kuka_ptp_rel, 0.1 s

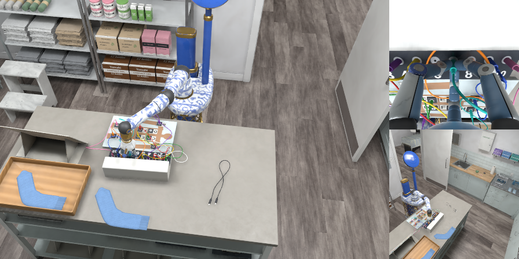R joints 2 72 -65 42 59 87 78, 653 -231 75, 0 -2 -100, -46 -89 1, 5, tips 0 -12 144, 9 5 144, -8 5 143. Torso joints 527. Base. Camera 1852 279 1796, -64 -7 -76, -12 99 1

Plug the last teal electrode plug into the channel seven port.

GRIP(9.5)
